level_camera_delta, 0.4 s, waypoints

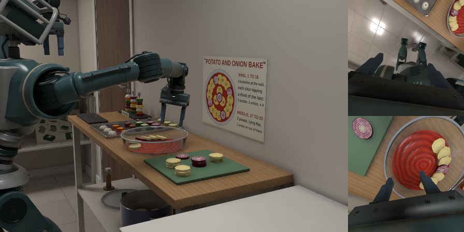R -9 306 1455, -13 99 2, -96 -13 26, 66. L -503 32 1565, 0 100 0, 71 0 -70, 110. Base. Camera 420, 0 19 98, 100 0 0

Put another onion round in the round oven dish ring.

R539552352498501486500 L500500500 B500500500
